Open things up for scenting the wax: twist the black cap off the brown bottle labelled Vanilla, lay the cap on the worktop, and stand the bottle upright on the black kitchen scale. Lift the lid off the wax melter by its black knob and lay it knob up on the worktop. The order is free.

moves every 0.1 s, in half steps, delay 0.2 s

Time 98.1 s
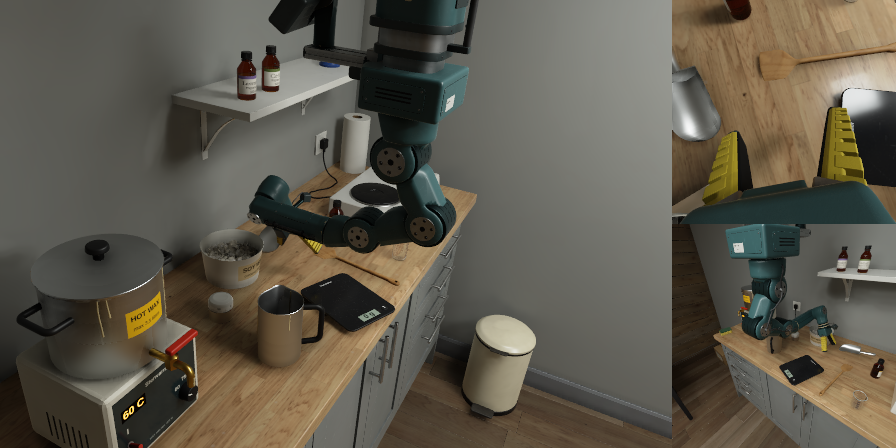C528 R488705596532588535586488451092e528653531

R504486511512522523460
R508480520518536536460
R511474527521548549460
R513468529522558557460
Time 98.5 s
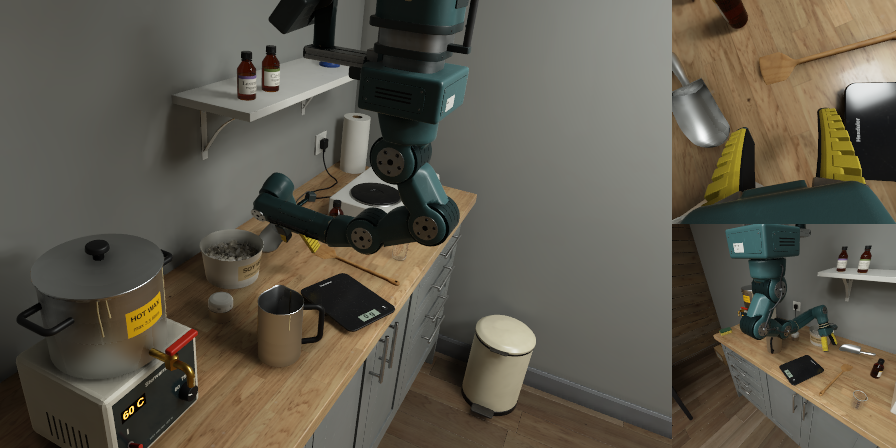C528 R488702598524589538578505438065e532653529

R512464531521562563460
R512464533516562566462
R514466531512564565500
R514466533508566567500
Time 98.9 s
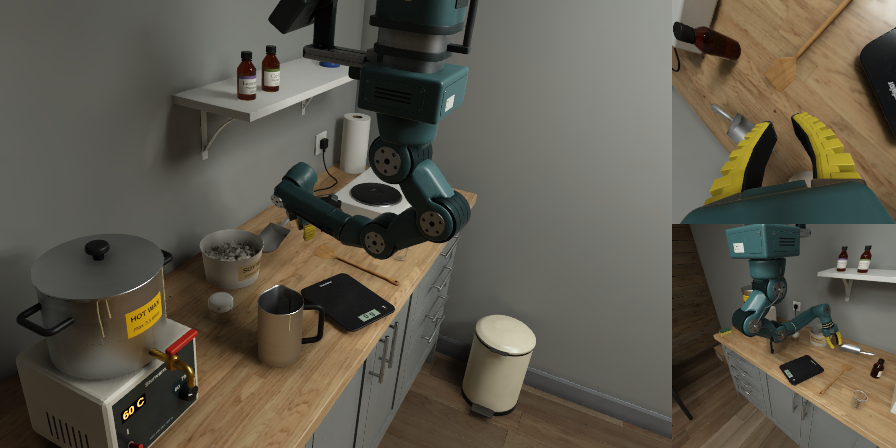C528 R491695605501589545532543415010e540653525

R516470534504566566500
R516472536498566565500
R516478536494568562500
R516482536489570559500
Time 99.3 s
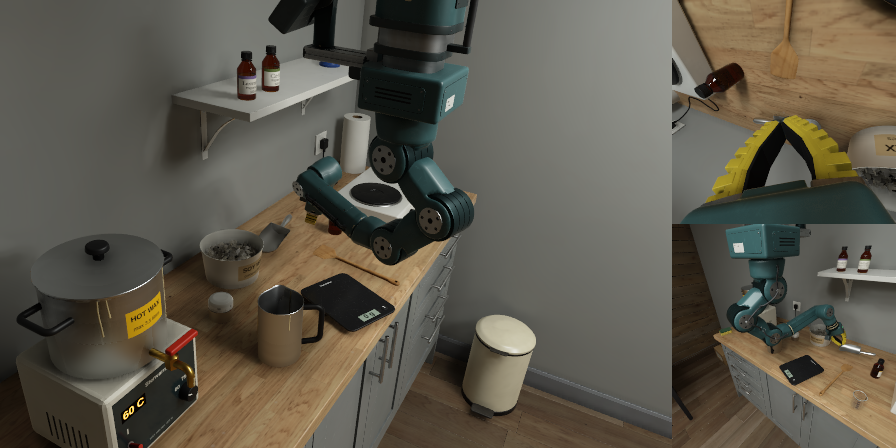C528 R494688612482584552465544417000e544654521

R518486536487572559500
R518490536483574556500
R520496536482574552500
R519496538480576549500
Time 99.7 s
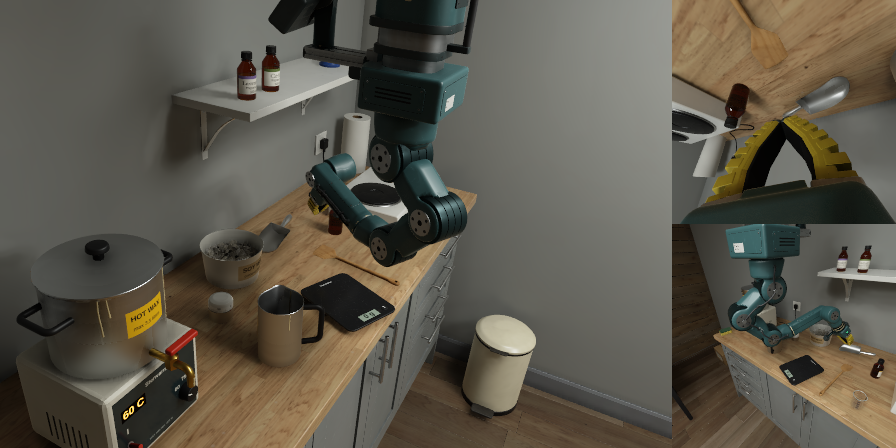C528 R498685620475579555415509449000e543656522

R520500536480576549500
R519498538480578549500
R520500536479578549500
R520500536477578548500
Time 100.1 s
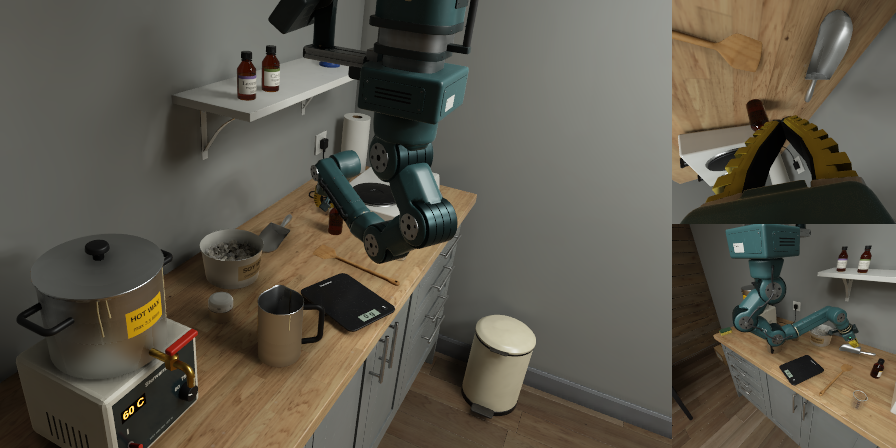C528 R502685628478579557405470505000e539657527

R520502536475578546500
R520500536472578541500
R518502534468578539500
R518502534465578536500
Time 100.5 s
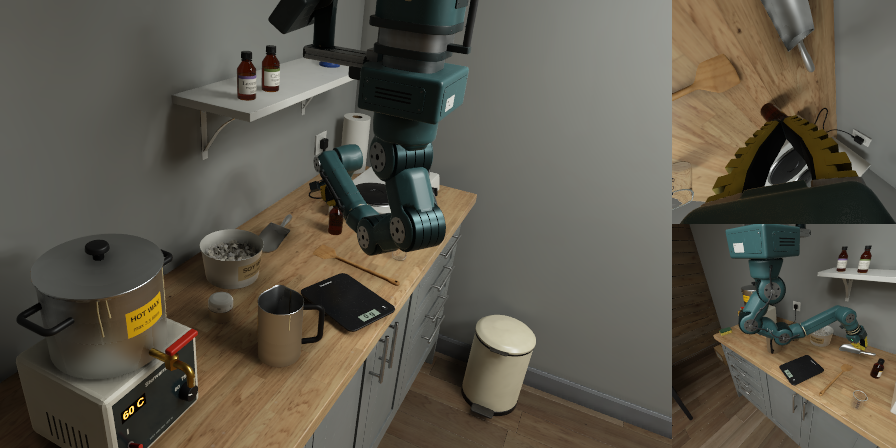C528 R507685636483583553439449561000e535656536

R518502534463580532500
R518502534461580525500
R518502532457580520500
R518500532459582515500
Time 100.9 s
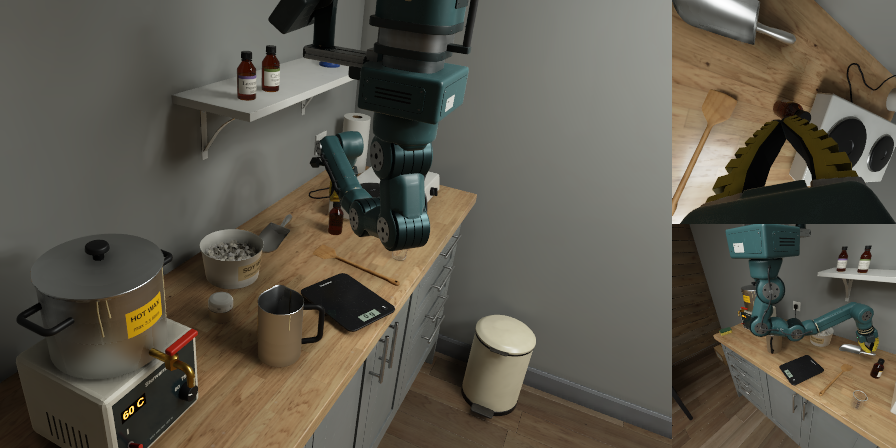C528 R511686644489593536499464593000e530651552

R517500530460582509500
R515500527465578503500
R514498525472568499500
R511498518480550496500
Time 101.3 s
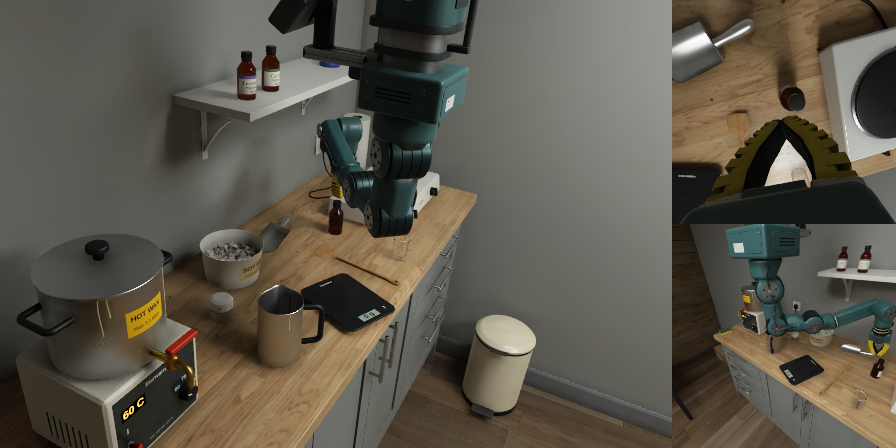C528 R514686650496599511556493583000e525641571

R506498513486532497500
R503500507494516499500
hold
hold
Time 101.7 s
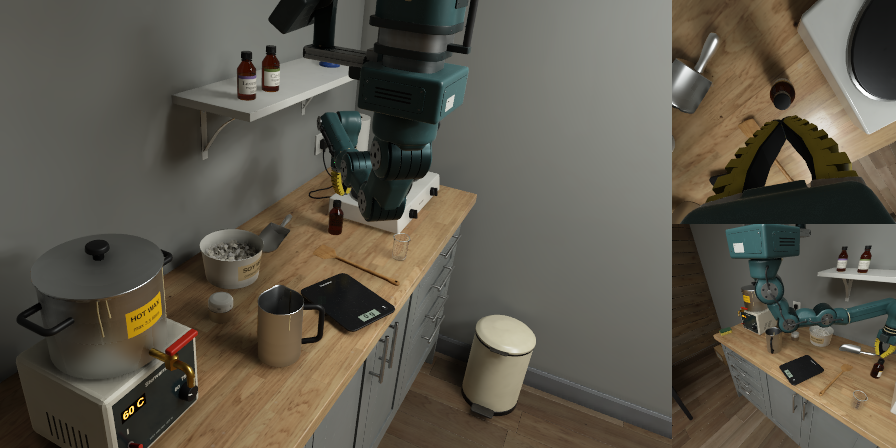C528 R516686653500600500576500565000e524635579

R500500500500500500500
R500500500
hold
R498502502
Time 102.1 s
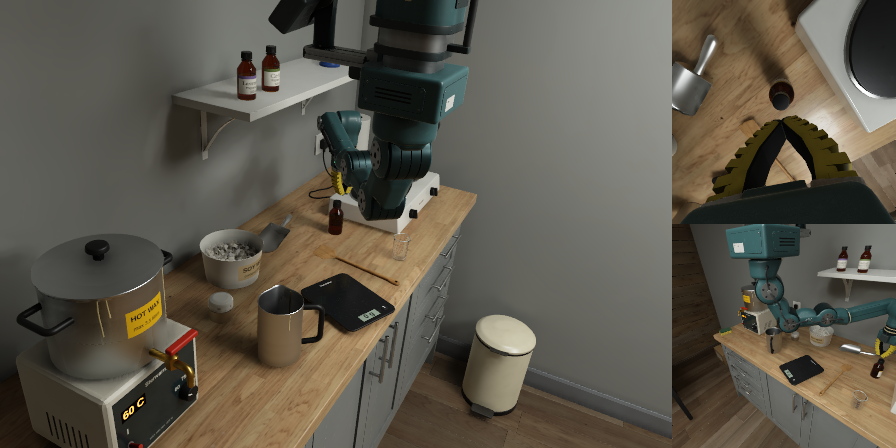C528 R516686653500600500576500564000e524635579

R495512507
R489524514
R487534516
R487538514
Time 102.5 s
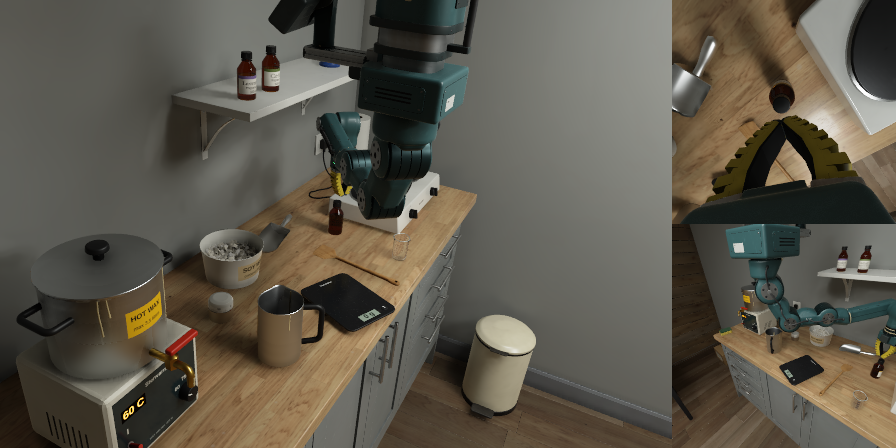C528 R515689655500600500576500564000e523634581

R490536508
R496530501
R501526496
R502532490
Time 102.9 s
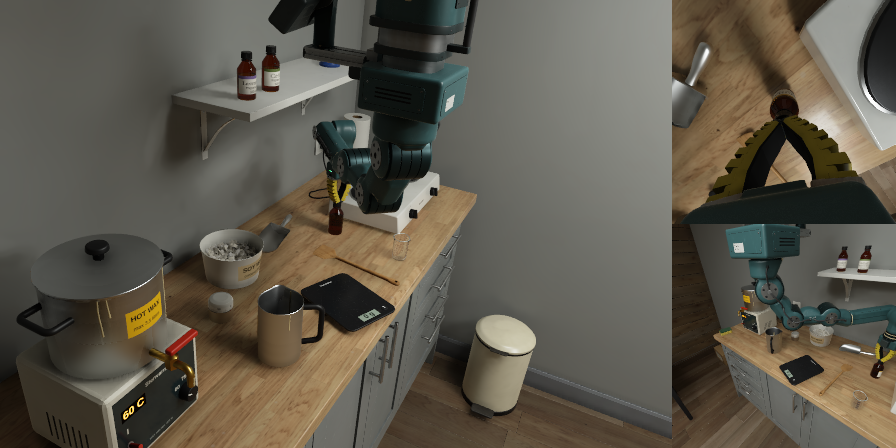C528 R513695657500600500576500564000e522635583

R502540488
R503546486
R503548484
hold
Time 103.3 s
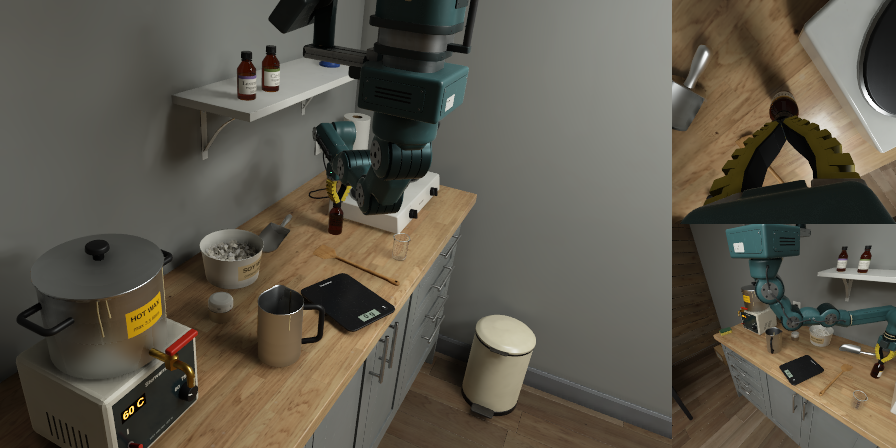C528 R513696657500600502576499564000e522636582

hold
hold
R503548484
R501550482
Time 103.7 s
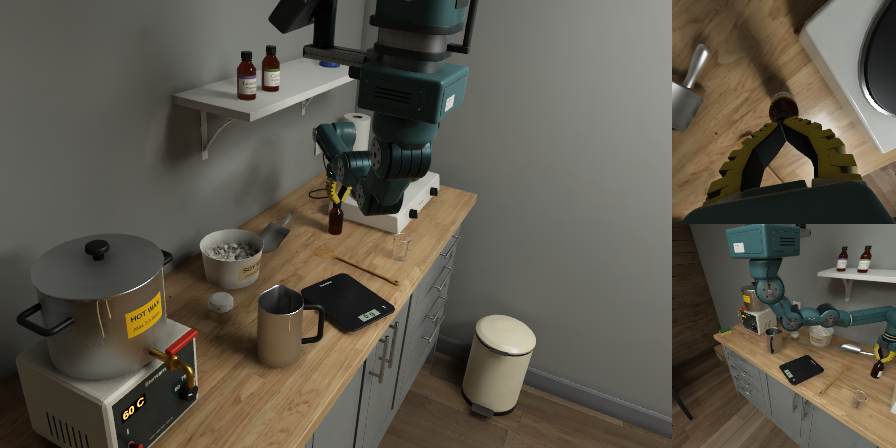C528 R513696657500600502577499564000e522636582

R502552480
R502554480496496499500
R502554480496484499500
R502556480494470499500
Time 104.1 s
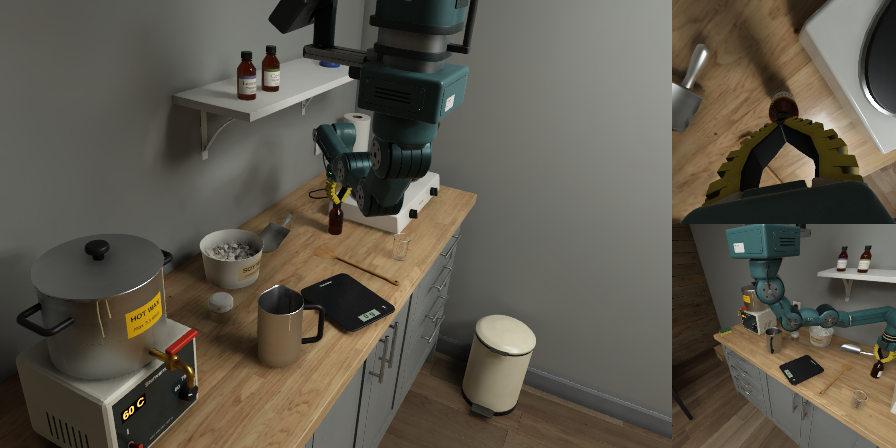C528 R513697657500600502576498565000e522637581

R502558480494462499500
R502560478494460501500
R503560476494454501500
R503560474492446499500
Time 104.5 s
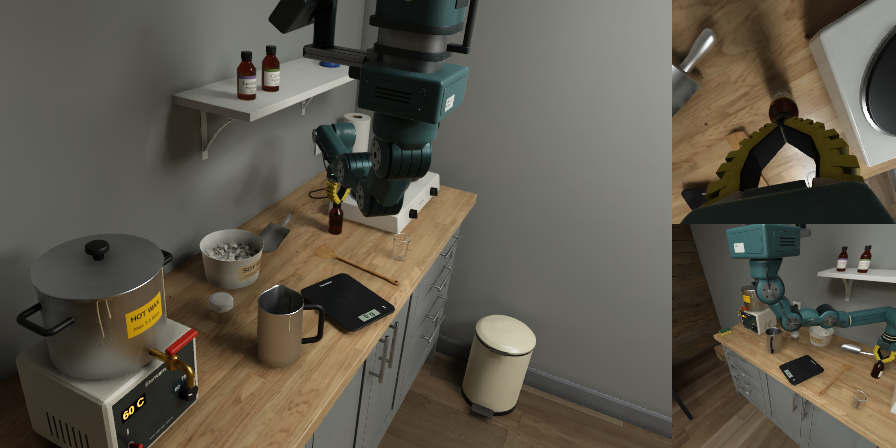C528 R513697658500600503559497581000e522637581

R503560474492442499500
R503560472492442499500
R505560472492440499500
R505560472493440497500
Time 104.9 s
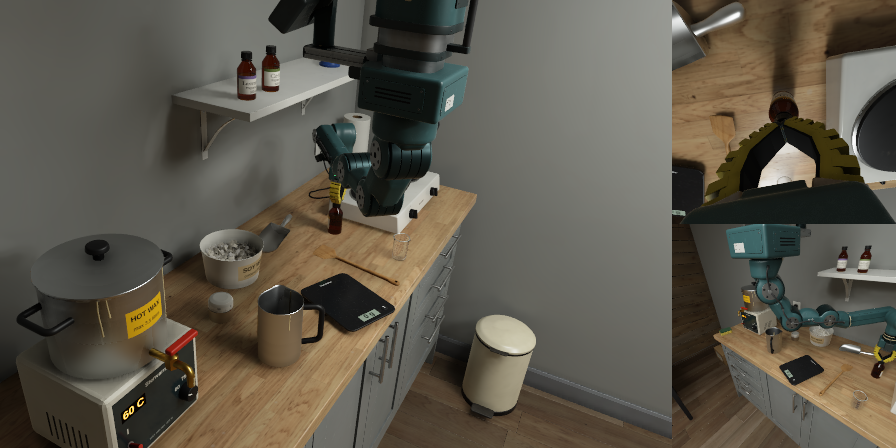C528 R513697658499600504523496597000e522637581

R505560472492442499500
R506560471490442498500
R504560470491442496500
R504560470493442497500
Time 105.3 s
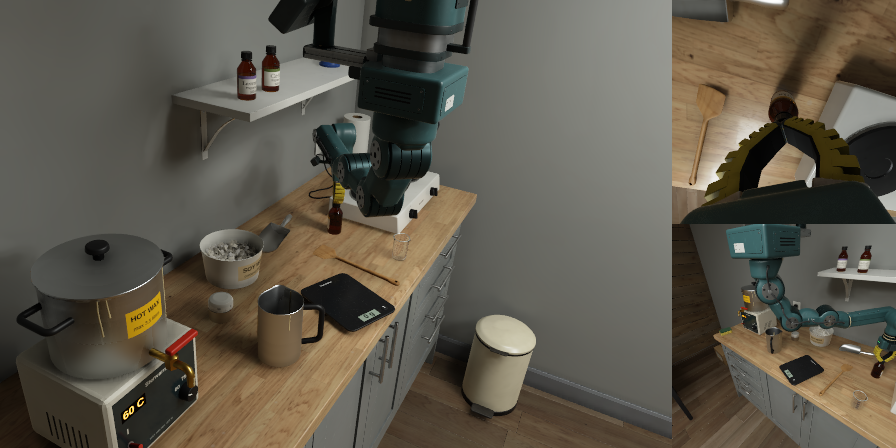C528 R513697658499600504480496598000e522638581

R504560470492442499500
R504560470490446498500
R504560468491466496500
R504560468
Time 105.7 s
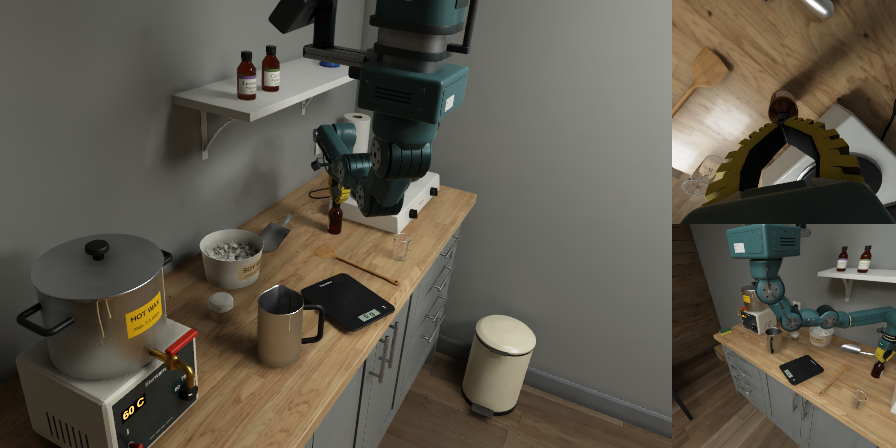C528 R513697658499600504443496582000e522638581

hold
hold
R502540478
R501520486
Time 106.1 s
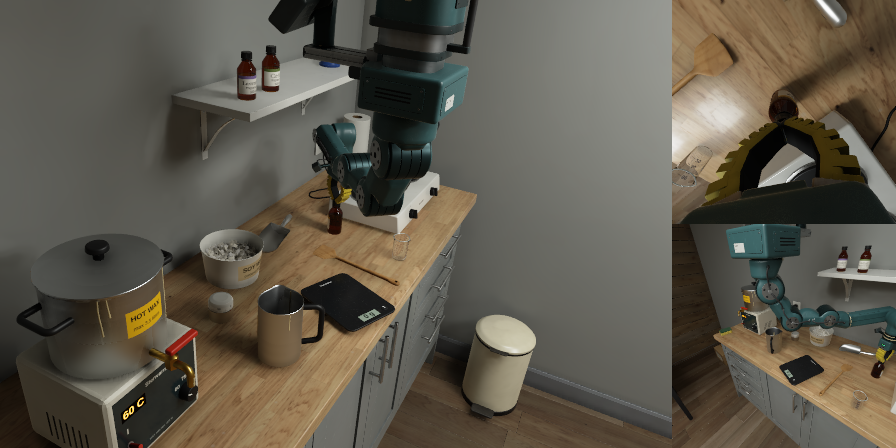C528 R513697658499600504439497579000e522638581

R501500496
R500484502496502499500
R499480504498522500500
R499480504500542500540
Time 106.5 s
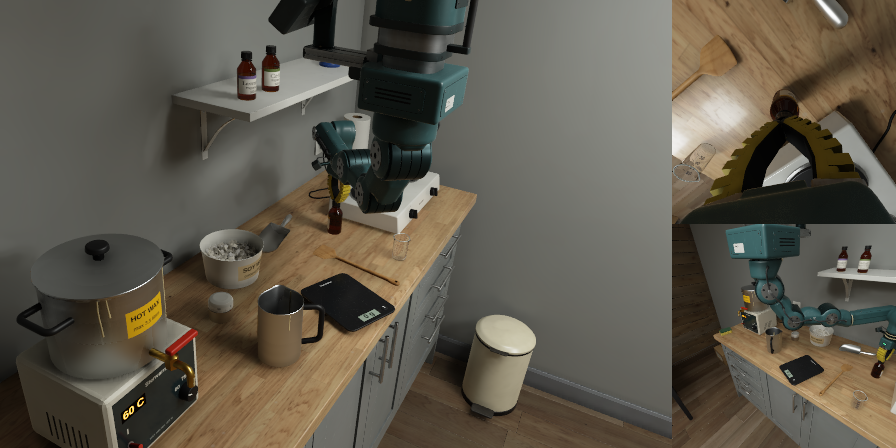C528 R513695658500600500439500579000e521635584

R500490500500532500540
R500498500500512500540
R500502500500502500537
R500502500
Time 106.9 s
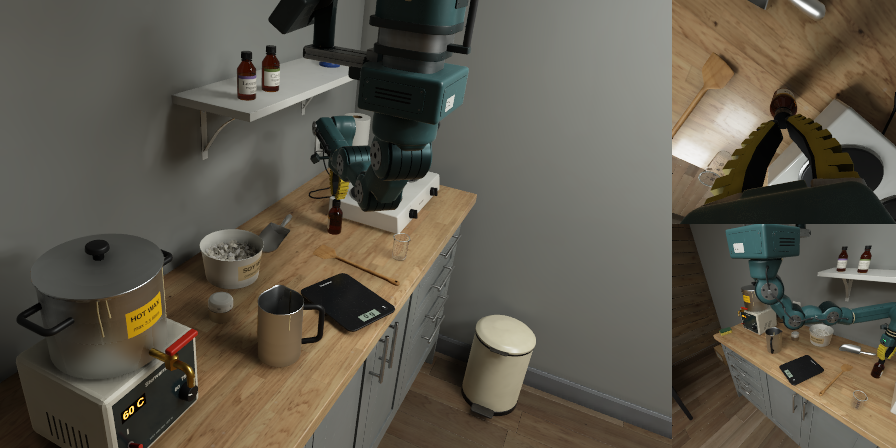C528 R513692659500600500457500590021e521633584

hold
hold
hold
hold
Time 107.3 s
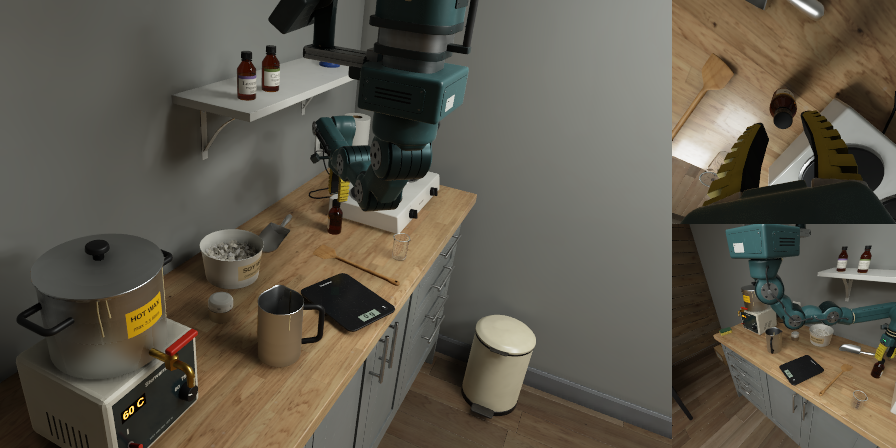C528 R513692659500600500457500590047e521633584

R500516500
R498530498
R498534498
R498528498500500502500
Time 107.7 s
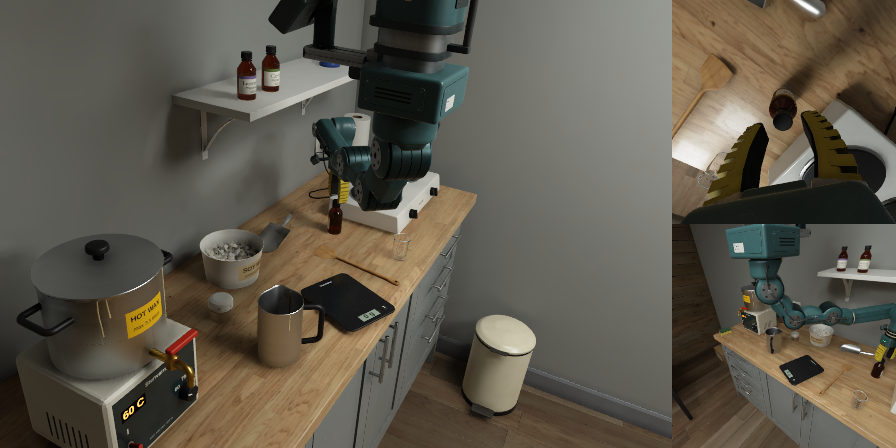C528 R513695658500600500457500590047e521634584

R500516500
hold
hold
R500500500500500500460
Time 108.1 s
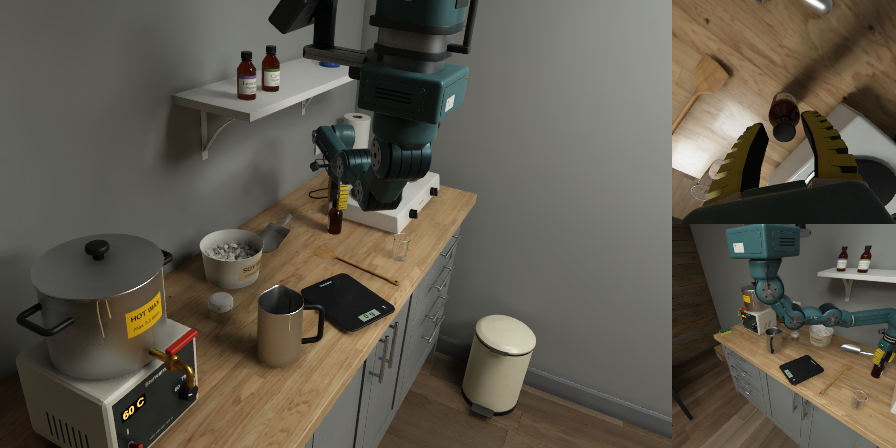C528 R512699658499600500457500590047e521636584

R500502500500500500460
R500502500500500500460
R500500500500500500465
hold
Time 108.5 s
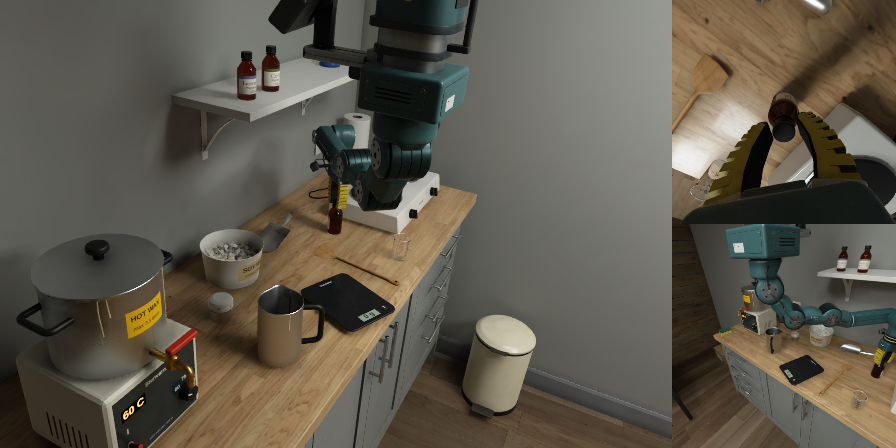C528 R512699658499600500457500590023e521636584

hold
R500504498
R501510496
R501514496500492498500
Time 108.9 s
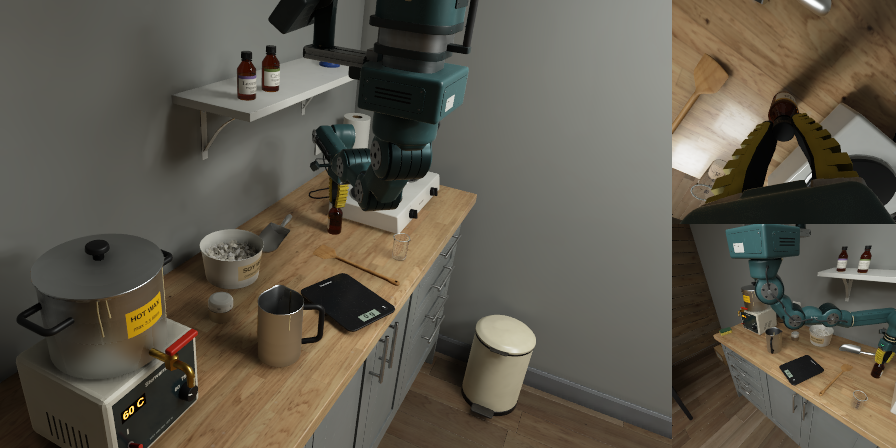C528 R512699658499600500457500590019e521636584

R501516494498456498500
R501516494498418500500
R501516494498402500500
R501516494500398500500
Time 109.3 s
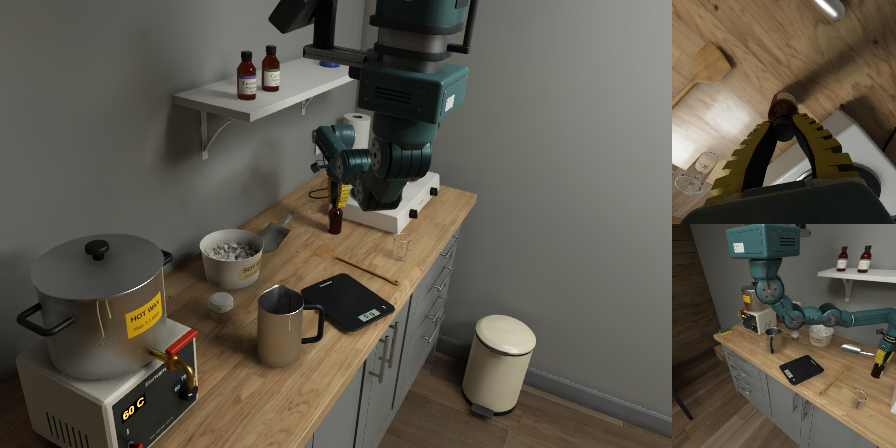C528 R512699659500600500431499572020e521636584

R501516492500396500500
R501516492498396500500e500500502
R501516492498396498500e500498502
R501516492498396498500e500504500
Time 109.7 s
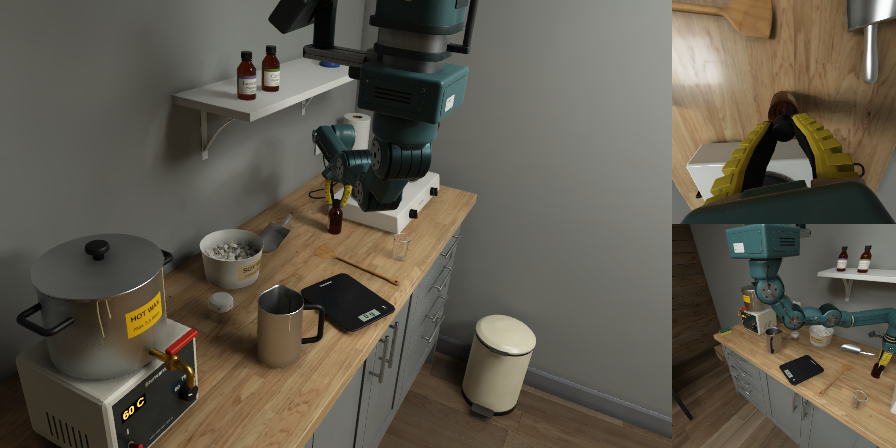C528 R512699659499600500400499505020e521636584

R503518493500396500500e500508500
R503518493498396500500e500506500
R503518493498396500500e500506500
R503518493500396498500e500508498
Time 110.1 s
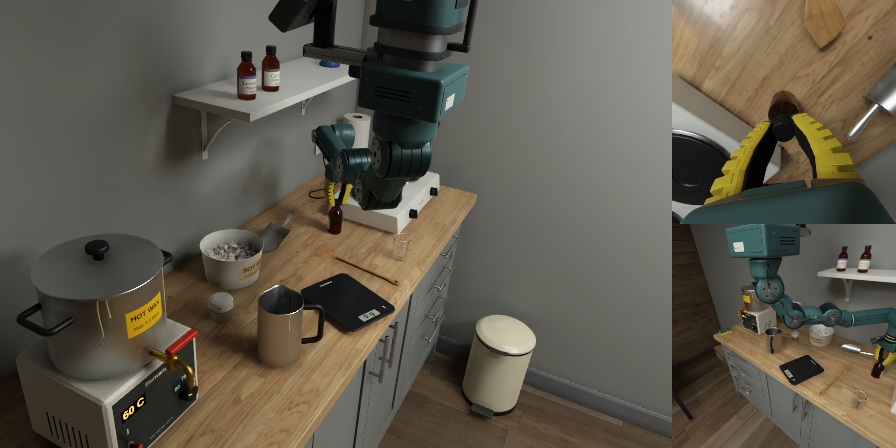C528 R512699659499600500425500434020e521635584

R503518493500396500500e500506498
R503518493498396500500e500506500
R503518493498396500500e500508500
R503518493500396500500e500506500
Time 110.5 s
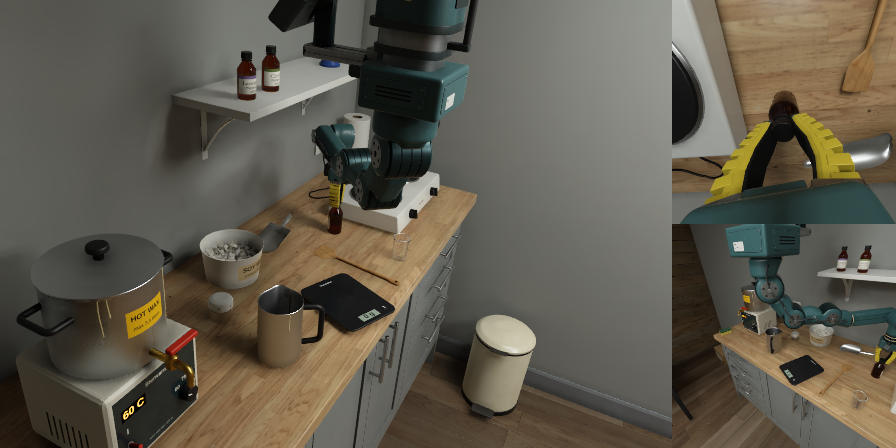C528 R512698659499600500492500400020e521635584

R503518493500396500500
R503520494498396500500
R503520494498396498500
R503520493498396500500
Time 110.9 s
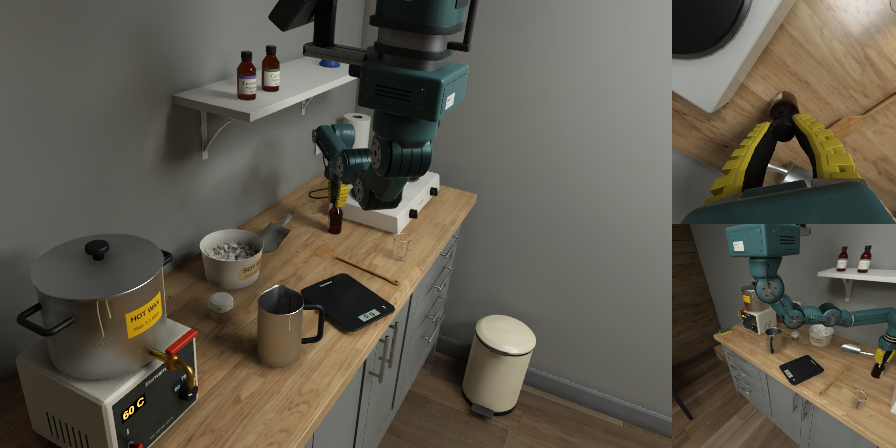C528 R512698659499600501564501423020e521635584

R502520490498396500500
R501518492498402500500
R501508494498438500500
R501496496
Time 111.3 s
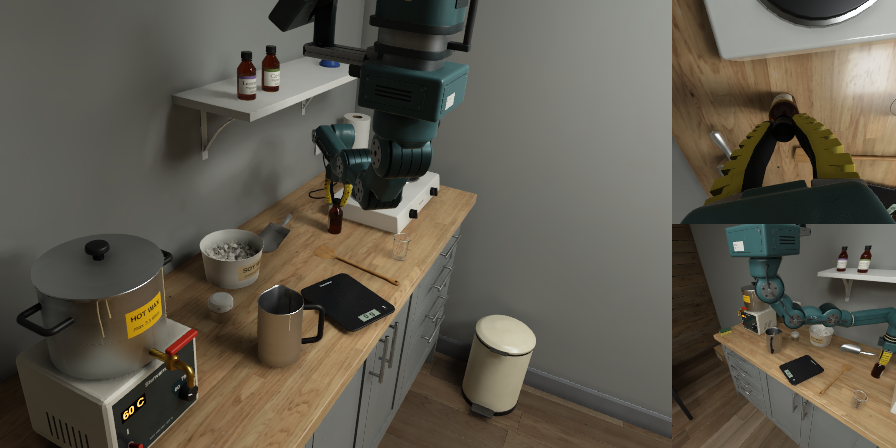C528 R512698659500600501599500488021e521636584

R500482498498496500500
R500470502
R500476502
hold
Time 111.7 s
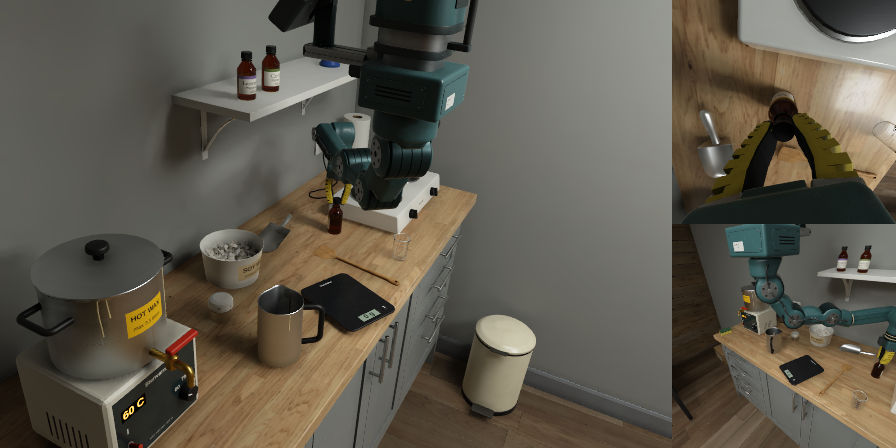C528 R512695658500600500600500498019e521634584

hold
hold
R514498488500502500500
R529496477500504500500
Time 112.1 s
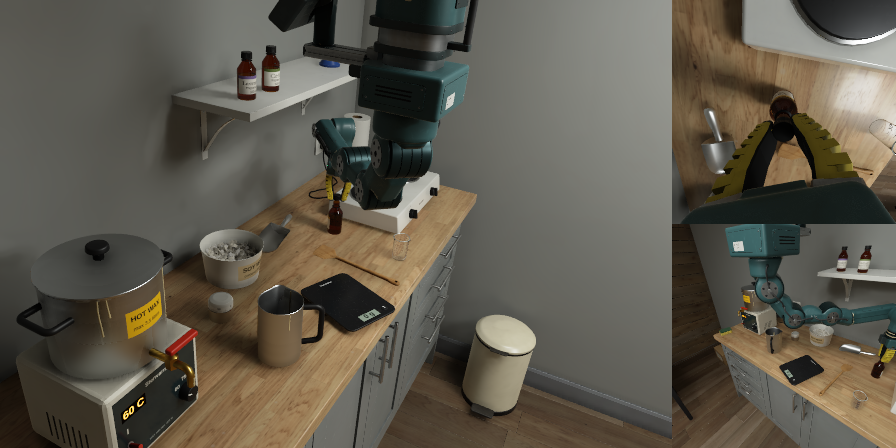C528 R512694658500600500600500498019e521634584

R546496460500508500500
R558492450500512500500
R568494442498512500500
R568498442498512500500
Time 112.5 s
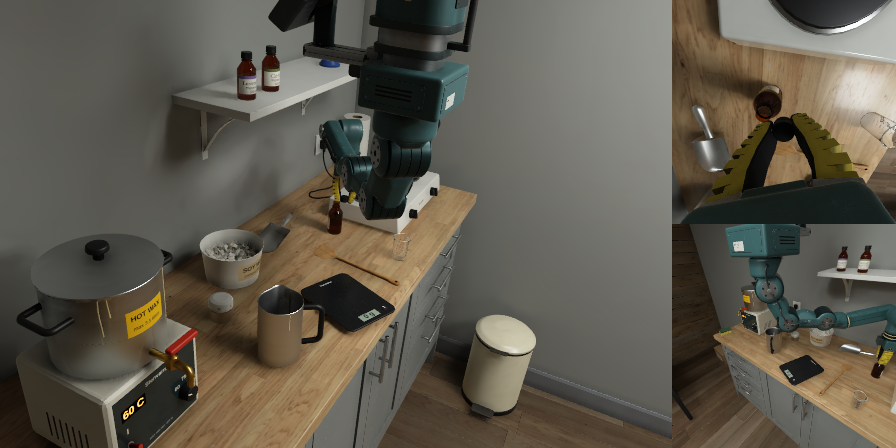C528 R522692650500600501600500492019e527641576

R563518447498512500500
R554544453498510500500
R534570472498506500500
R514586488
